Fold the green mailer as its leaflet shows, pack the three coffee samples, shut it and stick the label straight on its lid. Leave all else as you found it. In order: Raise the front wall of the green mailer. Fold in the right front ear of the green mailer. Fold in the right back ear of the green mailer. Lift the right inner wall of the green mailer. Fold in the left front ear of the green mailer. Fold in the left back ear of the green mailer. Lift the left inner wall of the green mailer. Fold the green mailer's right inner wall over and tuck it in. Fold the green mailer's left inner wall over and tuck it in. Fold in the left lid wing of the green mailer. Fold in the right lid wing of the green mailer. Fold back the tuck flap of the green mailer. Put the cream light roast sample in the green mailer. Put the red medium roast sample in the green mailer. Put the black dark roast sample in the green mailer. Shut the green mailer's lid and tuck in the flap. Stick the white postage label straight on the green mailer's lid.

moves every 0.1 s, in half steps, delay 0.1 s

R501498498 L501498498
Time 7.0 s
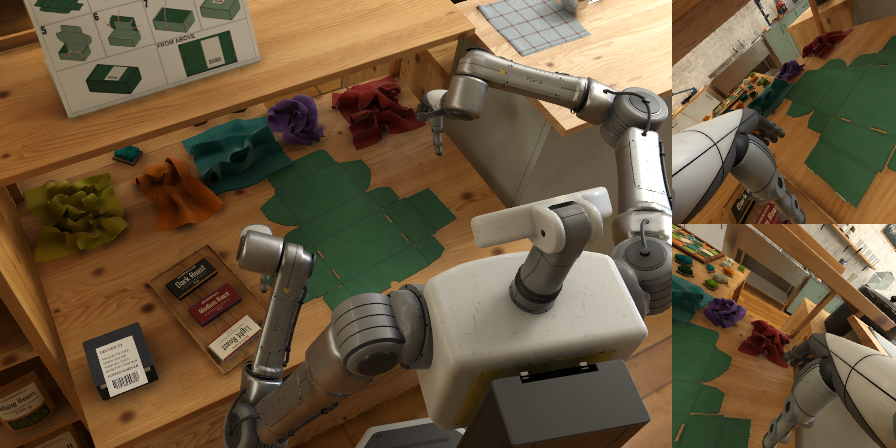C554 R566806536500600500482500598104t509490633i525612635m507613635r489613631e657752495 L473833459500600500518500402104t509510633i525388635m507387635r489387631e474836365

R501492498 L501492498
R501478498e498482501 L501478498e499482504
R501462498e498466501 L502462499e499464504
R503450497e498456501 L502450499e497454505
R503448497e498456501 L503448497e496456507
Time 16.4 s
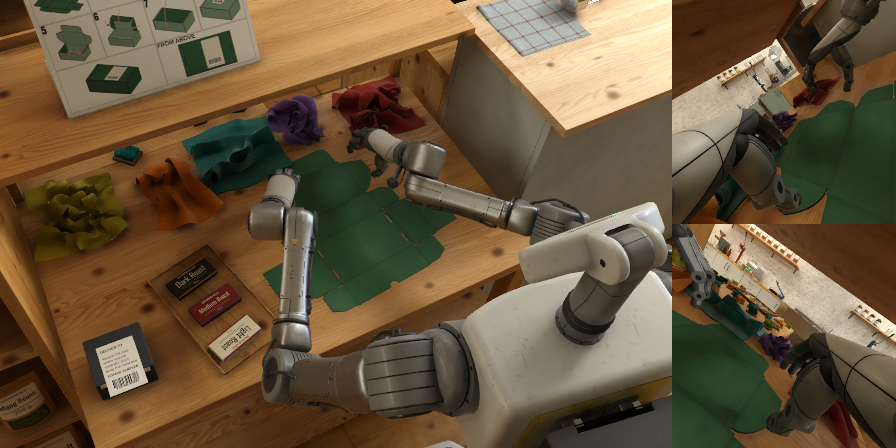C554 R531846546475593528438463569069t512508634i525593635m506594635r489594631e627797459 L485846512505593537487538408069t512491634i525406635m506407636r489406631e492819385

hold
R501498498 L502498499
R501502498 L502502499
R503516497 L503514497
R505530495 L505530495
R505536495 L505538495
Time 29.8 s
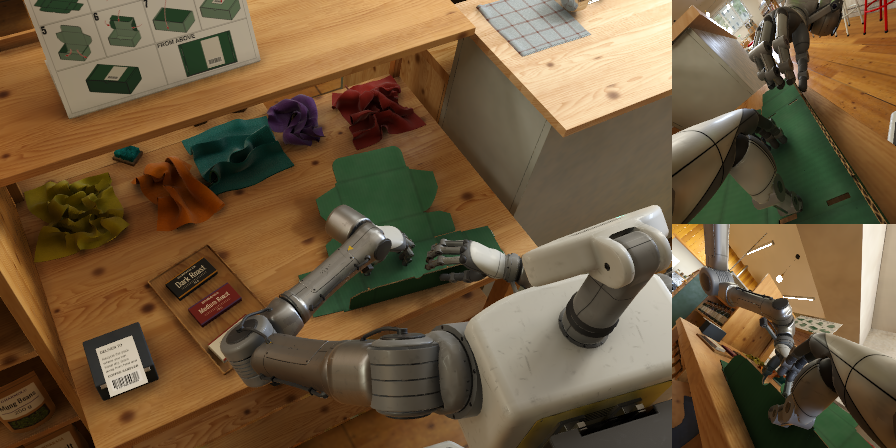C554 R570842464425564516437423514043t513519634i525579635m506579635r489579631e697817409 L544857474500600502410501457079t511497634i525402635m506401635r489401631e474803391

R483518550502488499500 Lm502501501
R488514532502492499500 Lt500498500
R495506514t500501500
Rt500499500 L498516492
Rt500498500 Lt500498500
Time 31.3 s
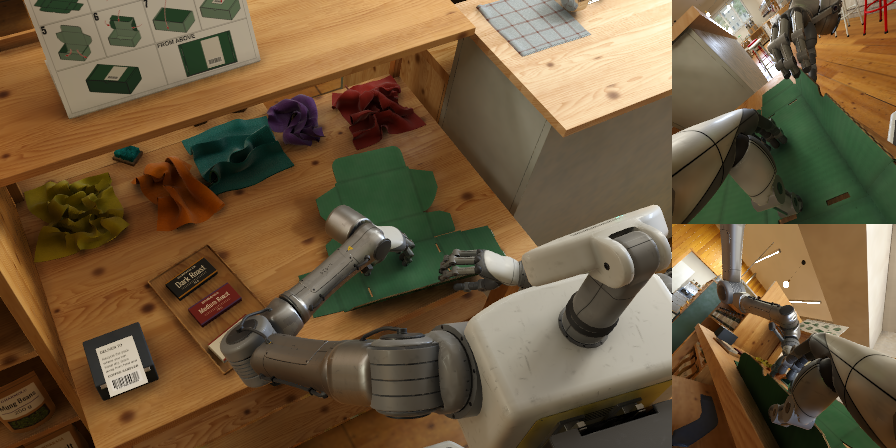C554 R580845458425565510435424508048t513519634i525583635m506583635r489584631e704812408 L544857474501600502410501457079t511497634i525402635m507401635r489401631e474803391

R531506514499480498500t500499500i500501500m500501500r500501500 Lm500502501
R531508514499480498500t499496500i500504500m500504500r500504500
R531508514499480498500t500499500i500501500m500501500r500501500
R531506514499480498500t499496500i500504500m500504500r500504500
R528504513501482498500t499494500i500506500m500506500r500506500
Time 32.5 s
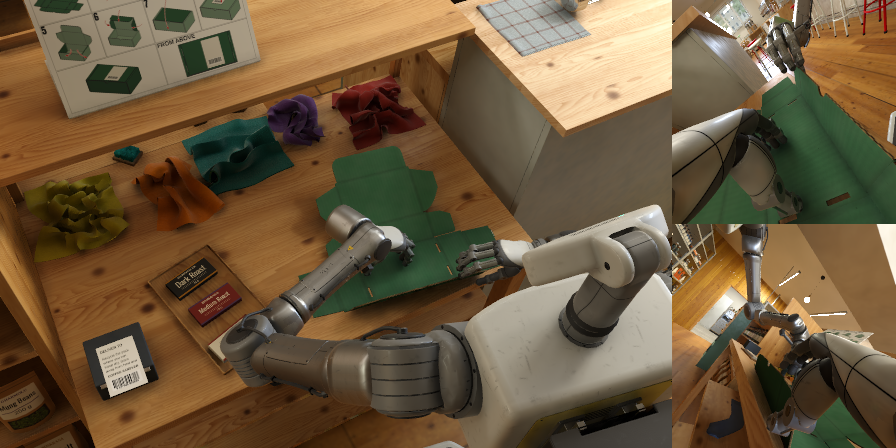C554 R592848462426567490434426491069t512508634i525593635m506594635r489594631e708799427 L544857474501600502410501457079t511497634i525402635m507401635r489401631e474803391

hold
hold
R498498499 Lt500497500
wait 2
R493492521500496500500
R487486543
R478482550500496500500 Lt501497501
R470482541 Lm500503501
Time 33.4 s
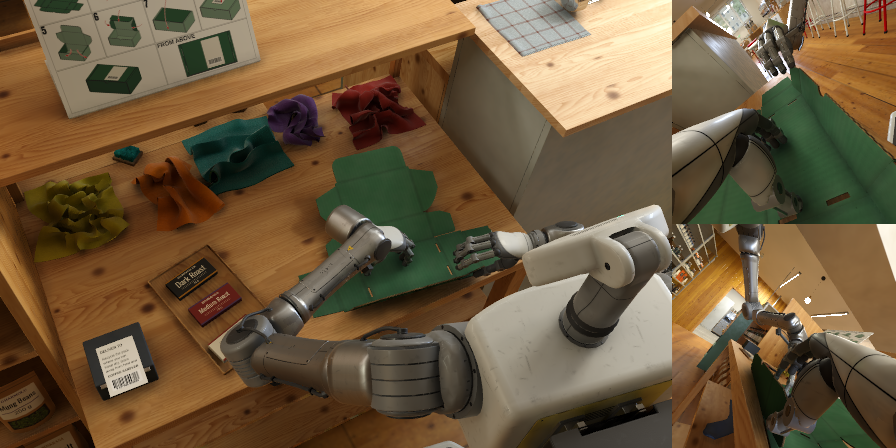C554 R590846469426567488434426490069t512508634i525593635m506594635r489594631e704798433 L544857474501600502410501457079t511497634i525402635m507401635r489401631e474803391

R459482532
R452484522
R448486506 Lt501496500
R445488490
R447494475t500502500
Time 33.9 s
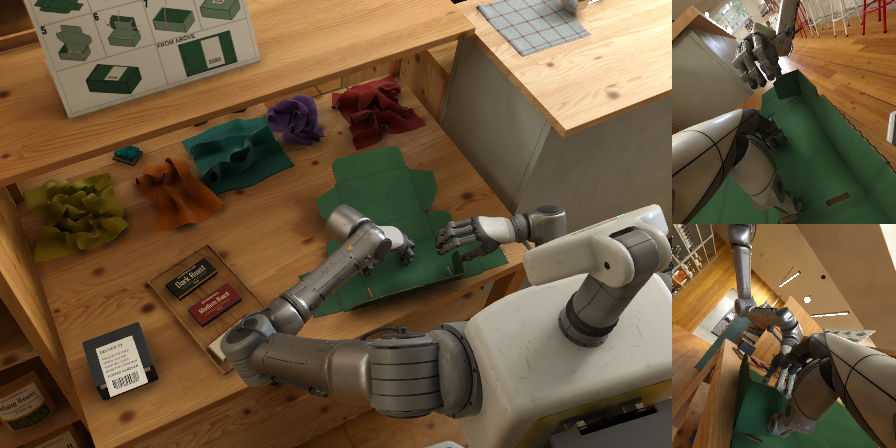C554 R577842473427567488434426489071t511506634i525593635m506594635r489594631e696800440 L544857474500600501410501457079t511497634i525402635m506401635r489401631e474803391

R453502465
R463508456t501503499
R473512454 Lm501503502
R485510469
Rt500501500
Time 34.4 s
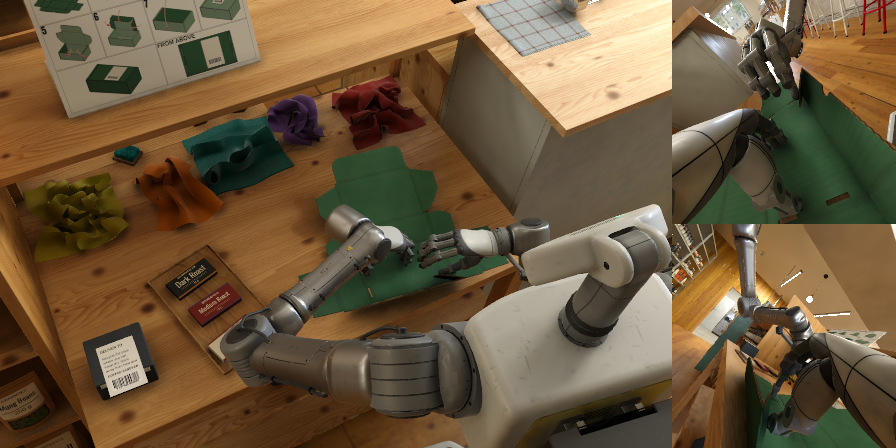C554 R569844464427567488434426489068t512509633i525593635m506594635r489594631e693804437 L544857474501600502410501457079t511497634i525402635m506401635r489401631e474803391

hold
Rt500500501
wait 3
R502500499t500499500 Lm501503501
Lt501496501
Rt500498500
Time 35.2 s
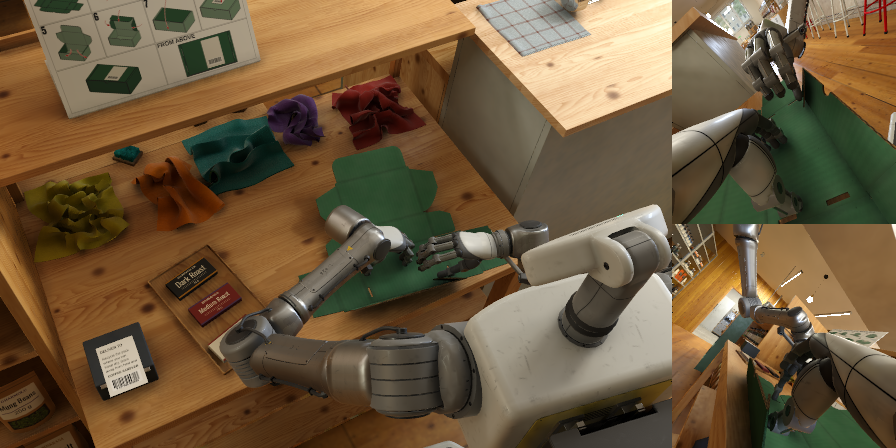C554 R569844464427567488434426489068t512509634i525593635m506594635r489594631e693804437 L544857474501600502410502457079t511497634i525402635m507401636r489401631e474803391

hold
Lm500503500
R517492495
R552476492t500498500
R572472505500506500500
R565482534500512500500
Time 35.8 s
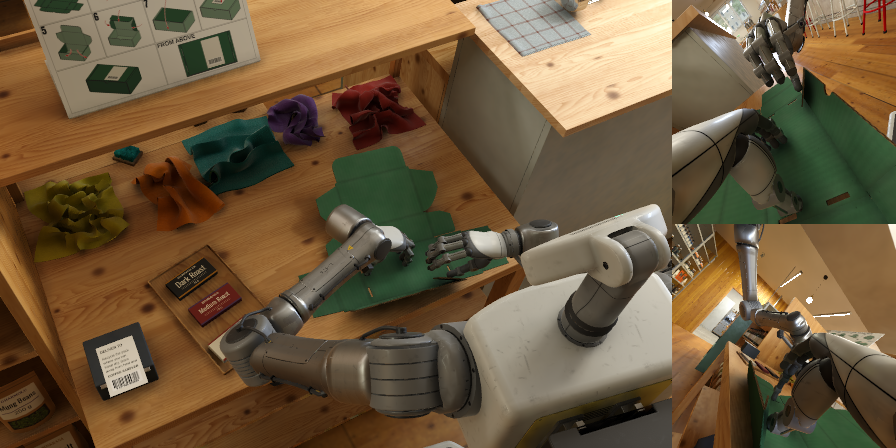C554 R578841464427567489434426490070t512508634i525593635m506594635r489594631e701800434 L544857474500600501410501457079t511497634i525402635m506401635r489401631e474803391

R545498558500520500500
R525508574500530500500t500501500
R514514581500536500500
R510514580500536500500 Lt501496500m501504501
R510514582500536500500
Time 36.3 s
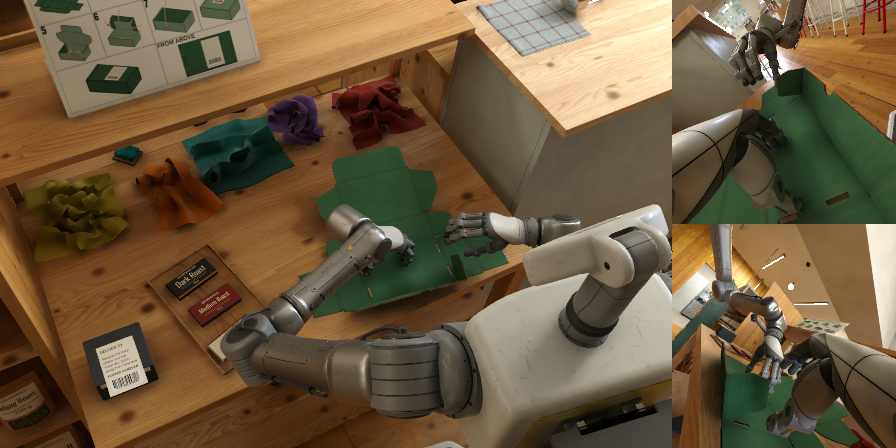C554 R586842481426567505433426506070t512508634i525593635m506594635r489594631e703802429 L544857474500600501410501457079t511497634i525402635m506401635r489401631e474803391

R508514583502538499500
R503514584502534499500
R493518587502526499500 Lm501504502
R483520588500516500500
R475522588
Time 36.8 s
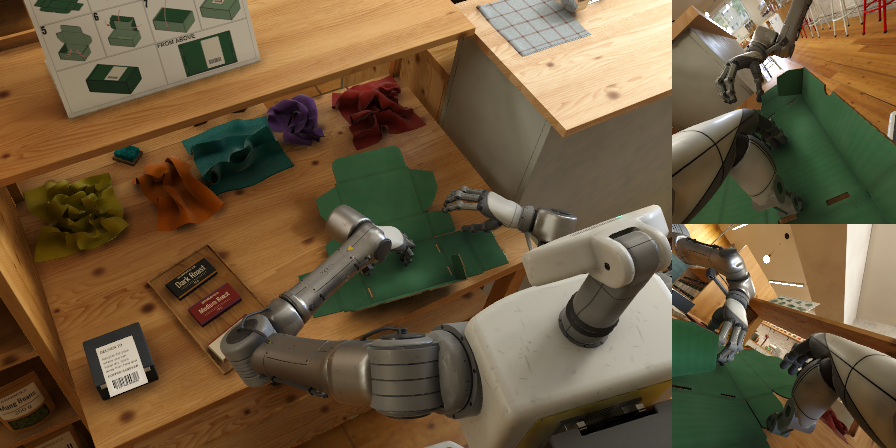C554 R587847505430567525437426523069t512508634i525593635m506594635r489594631e695810427 L544857474501600502410501457079t511497634i525402635m506401635r489401631e474803391

R477516568
R486508539
R495502514 Lt501495500
hold
R498498499
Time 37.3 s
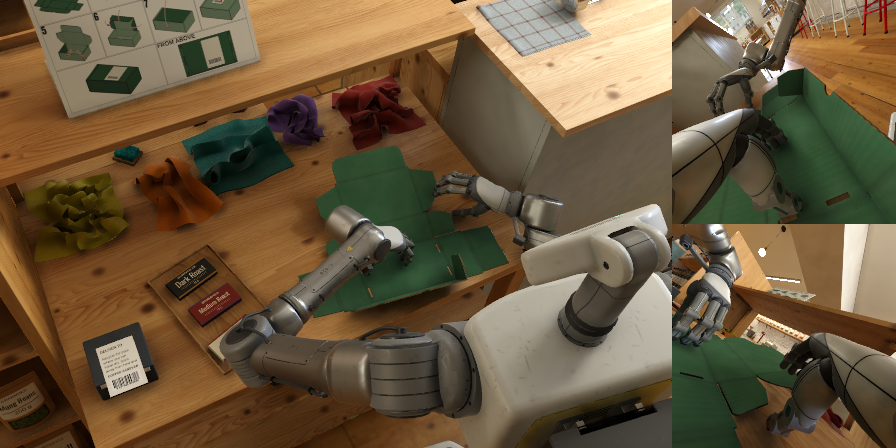C554 R583850518430567526438426524069t512508634i525593635m506594635r489594631e685810436 L544857474501600502410502457079t511497634i525402635m507401636r489401631e474803391

hold
hold
Lt501495501m500504501
R495498497
R476498490
R459494480
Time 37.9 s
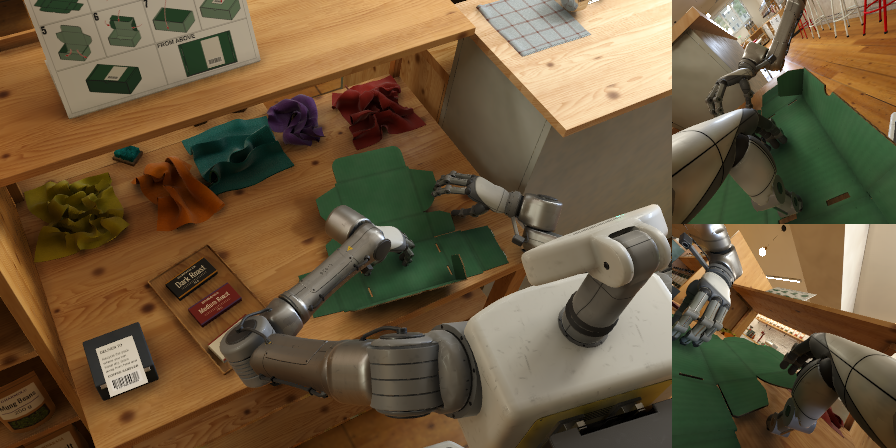C554 R581850517430567526438426524069t512508634i525593635m506594635r489594631e684811436 L544857474501600502410502457079t511497634i525402635m506401636r489401631e474803391

R465482470502500499500 Lm501504500
R482468464
R492462457500496500500
R489464453500492500500
R476468457499486496500t500502500
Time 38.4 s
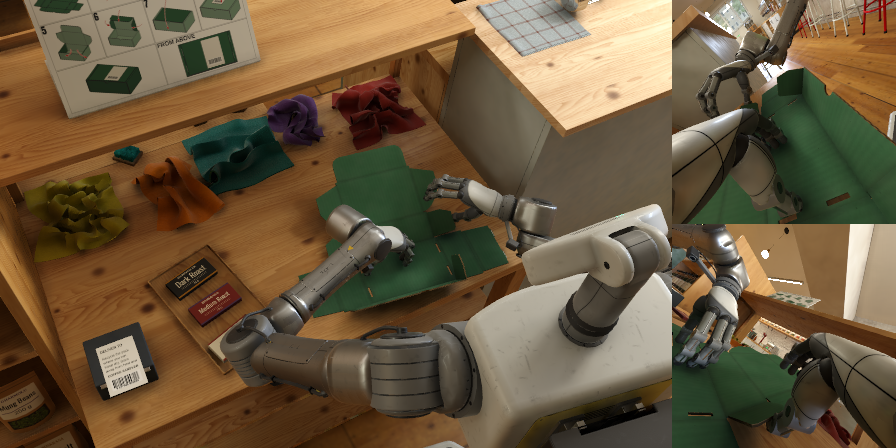C554 R576843507430567525437426522070t511507634i525593635m506594635r489594631e688810433 L544857474500600501410501457079t511497634i525402635m507401635r489401631e474803391

R463476463498480492500
R449486473495478489500 Lm501504501
R443498482496476487500e469460569
R442510493496476487500t500502500
R444520501497478488500
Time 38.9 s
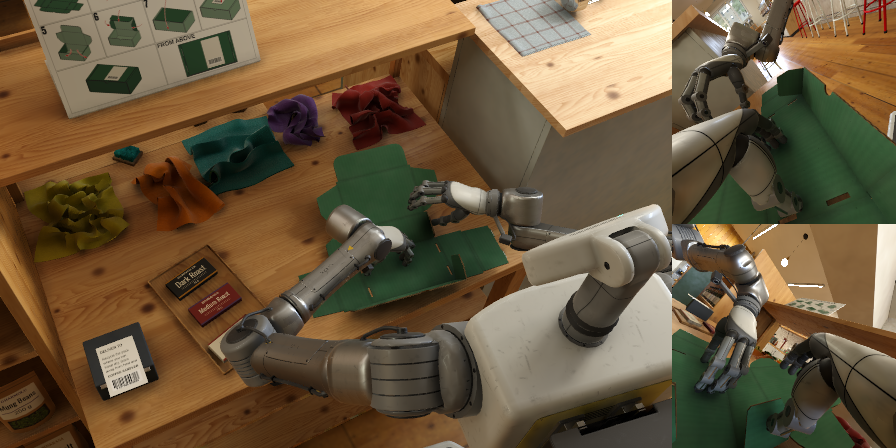C554 R563841501434574510426433510070t511507634i525593635m506594635r489594631e683801448 L544857474500600501410501457079t511497634i525402635m507401635r489401631e474803391

R449532504499484488500
R459538503499488490500t500503500
R475526501
Lm500504501
hold
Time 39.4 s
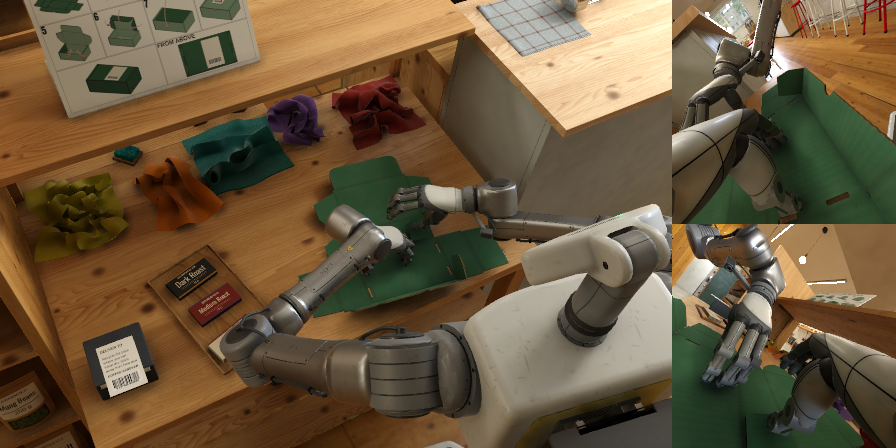C554 R555848501438579503422438504067t512510634i525594635m506594635r489594631e673798455 L544857474500600501410501457079t511496634i525402635m507401635r489401631e474803391

Rt500499500 Lm500505502
R499500498
Rt500498500
hold
R504498501500502500500t500498500
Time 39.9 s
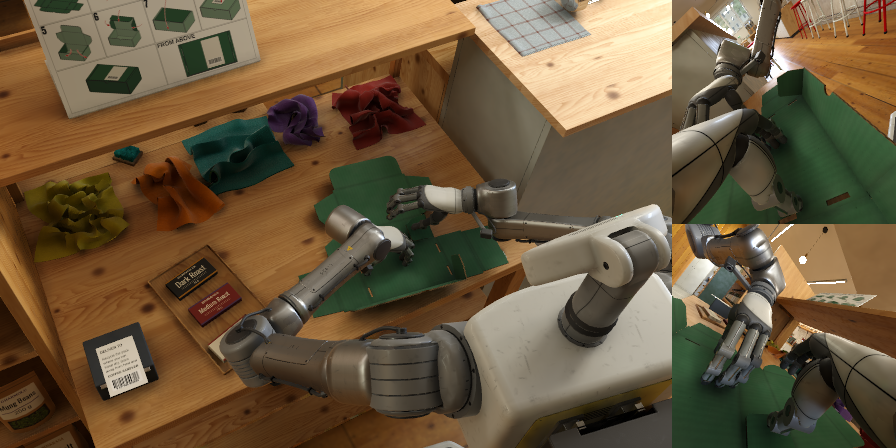C554 R555848501438579503422438504067t512510634i525594635m506594635r489594631e673798455 L544857474501600502410502457079t511497634i525402635m506401636r489401631e474803391

R530480510502510508500t500497500
R560460521502520516500 L496514495
R581466521502522516500t500497500 L498498494
R590482519502520514500t500499500 L498482494497498503500
R597496513501512512500 L498466494499496502500t500501500m501504500
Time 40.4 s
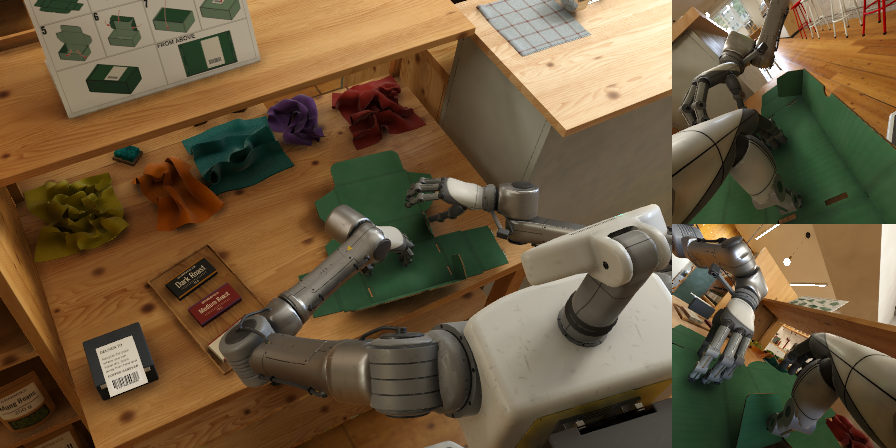C554 R567842505433573512428432513070t511507634i525594635m506594635r489594631e683801448 L544856473501600501410501457074t511493634i525402635m506404637r489401631e473803391

R601500505502504508500t500501500 L501460496500496500500t499503500m500498499
R604502500502498506500 L501472496500496500500t499504499m500496498
R601504499502496506500 L501488498
R600508495501496504500
R594508488501494504500 L499498498t500501500m500499500
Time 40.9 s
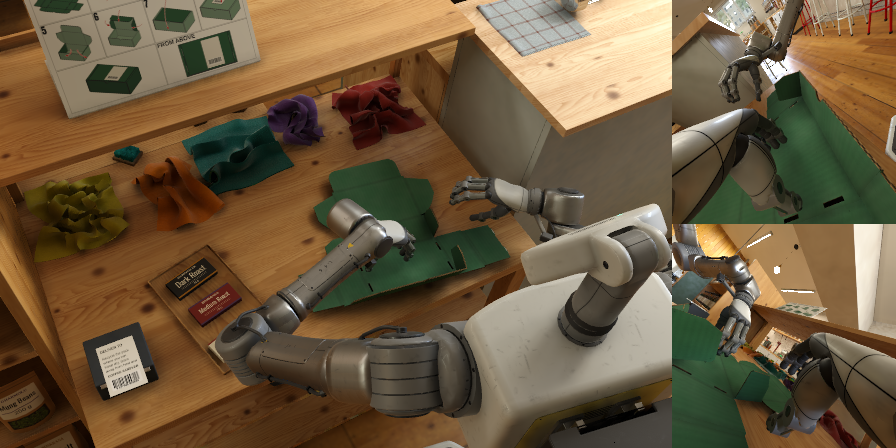C554 R594842507428568515433427513070t512508634i525594635m506594635r489594631e698800437 L544850473500600501411500454078t511496634i525402635m507402635r489401631e472802391

R582514467499490502500
R568518444501486502500
R557524428500482500500
R547526423500480500500
R521520434500484500500
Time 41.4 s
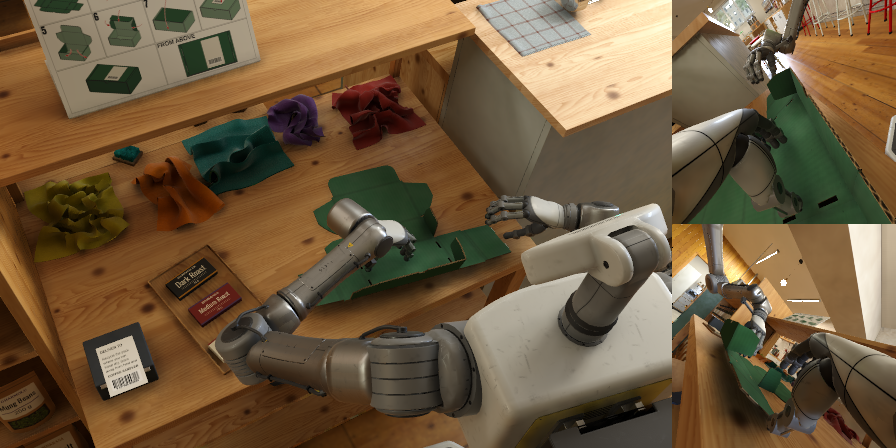C554 R613847495426567507433426506070t512508634i525594635m506594635r489594631e709796429 L544850473500600500411500455079t511497634i525402635m507401635r489401631e472801391

R494514448500488500500
R467508462
R453504473
R463498485
R481498493
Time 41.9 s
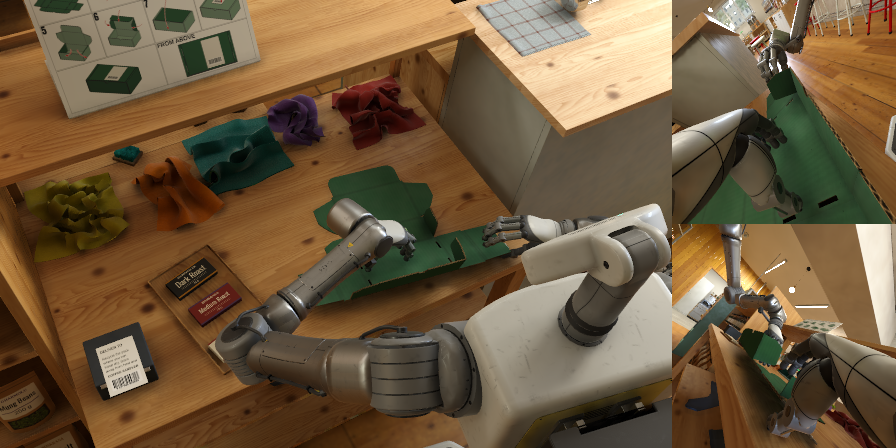C554 R609850484425567502433425501069t512508634i525594635m506594635r489594631e710797426 L544850473500600500411500455079t511497634i525402635m507401635r489401631e472801391

hold
hold
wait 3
R499496496 L499498496
hold
L499498496
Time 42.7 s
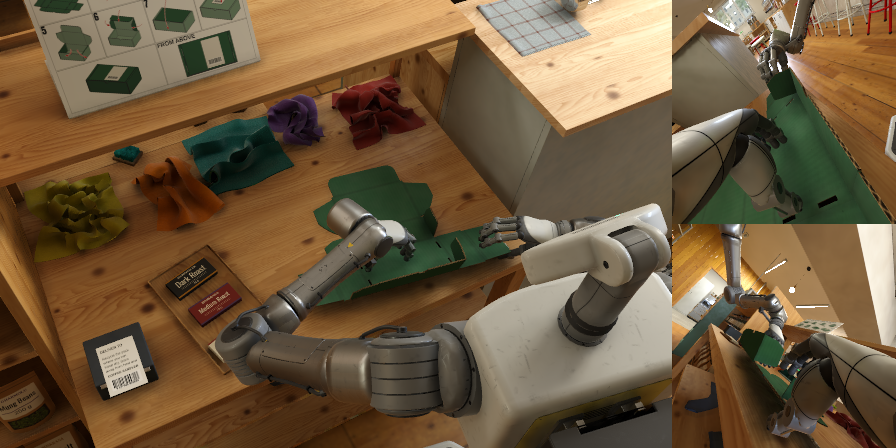C554 R608850483425567502433425501069t512508634i525594635m506594635r489594631e710798426 L544850473500600500411500455079t511497634i525402635m507401635r489401631e472801391

hold
hold
L499516498
L499534498
L499542496
R497494497499500498500 L497538497500500500500
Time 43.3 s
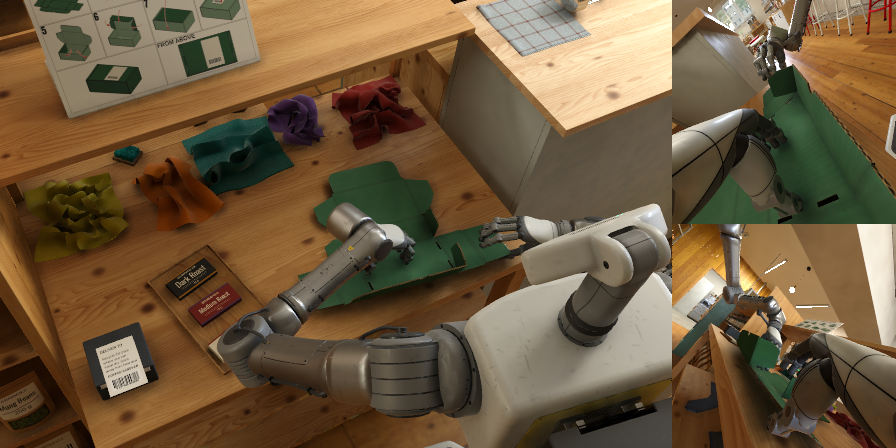C554 R608850483425567502433425501069t512508634i525594635m506594635r489594631e710798426 L544856473500600500411500455079t511497634i525402635m507401635r489401631e473803390

R492472492500494494500 L497524497
R484446486501486487500
R473432487500484485500 Li500499500
R463428487499486488500t500501500 Lm499499501
R456432483499488490500
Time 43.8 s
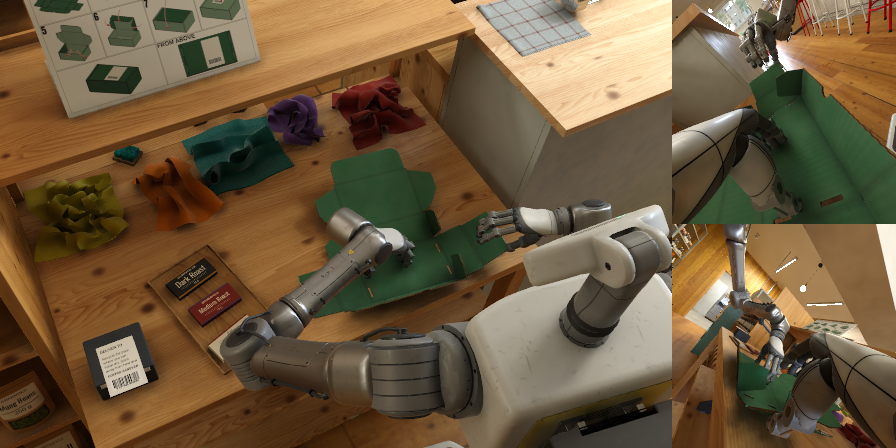C554 R603837480432573495427432494070t511507634i525594635m506594635r489594631e713787434 L544857473500600501411501455079t511497634i525402635m507402634r489401631e473804390

R449438479501488489500 Lt500499500
R440446477502490491500t500502500 Lm499498502
R433454477502494491500 Lt500499501
R429464476502496491500t500503500
R427472475502498491500 L497514497t500498501
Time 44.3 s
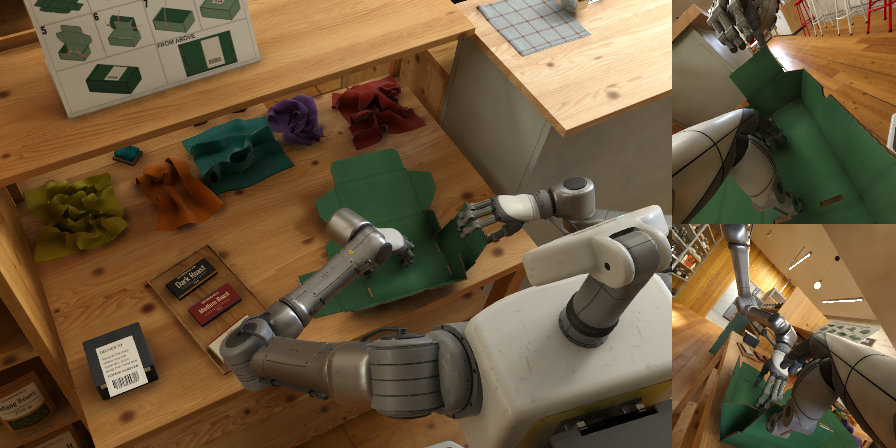C554 R589826475439579491422439488070t511507634i525594635m506594635r489594631e711779443 L544857473501600501411501455079t511497634i525401635m507402635r489401631e473804390

R422482474500500492500
R427488475501500496500
R454494484 Lm499497501
R483498492
R499498498500500500500 Lm499496501
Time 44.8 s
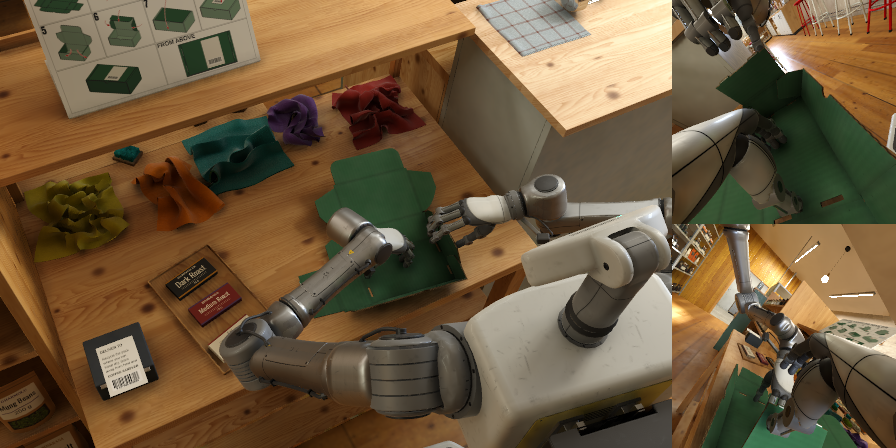C554 R574823470443582491419443487069t512508634i525594635m506594635r489594631e701777454 L544857473500600501411501455079t511497634i525401635m507402635r489401631e474804390

Lt500498499
Rt500502500
hold
hold
R498500501 Lm498496502
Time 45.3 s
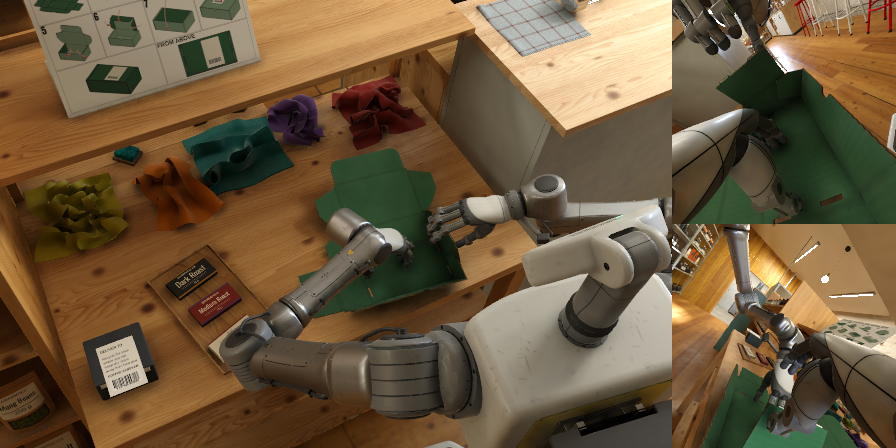C554 R574822470443582491419443487069t512508634i525594635m506594635r489594631e701777454 L544857473501600501411501455079t511497633i525401635m507402635r489401631e473804390

hold
R498500501 Lt500497501
Rt500502501
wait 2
Rt500501500 Lm499495502
hold
R521502507t500500499
R562506520499500504500
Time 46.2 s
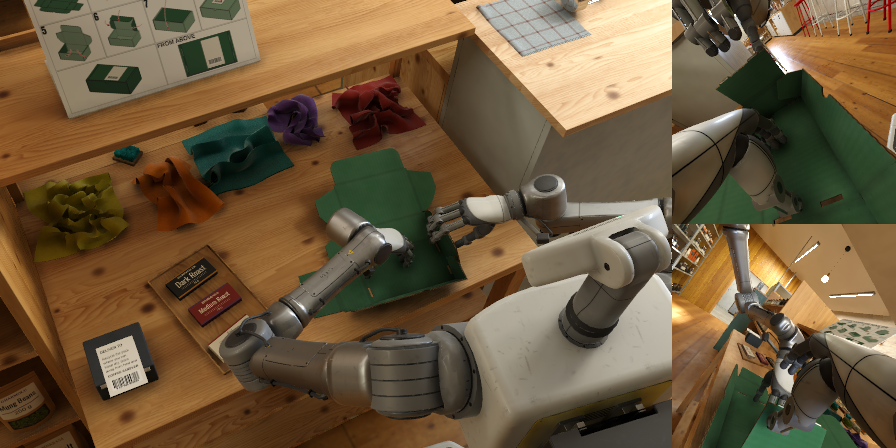C554 R574822470443582491419443487068t512509634i525594635m506594635r489594631e701777454 L544857473501600501411501455079t511497634i525401635m506402635r489401631e473804390

R590516531498500509500
R598530533497502511500t500499500 Lm498495501
R594540532497504513500 Lm498494501
R590542531499508513500t500499500
R569516525500508508500
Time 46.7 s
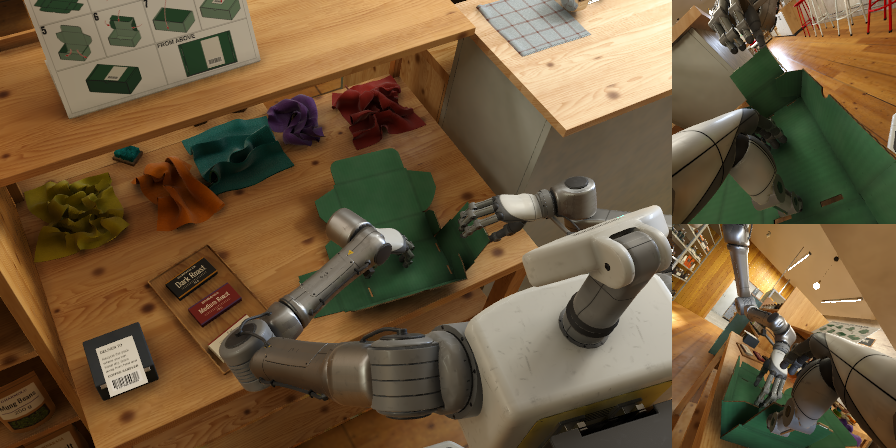C554 R597829478436576491424435490069t512509634i525594635m506594635r489594631e713781439 L544857473501600502411501455079t511497634i525401635m506402636r489401631e473804390

R535472513500504500500
R498450507501498489500t500499500
R465460510502496479500
R447478512504496470500i500501500m500501500r500501500 L498504499m499493501
R442486514505496465500 L498484499
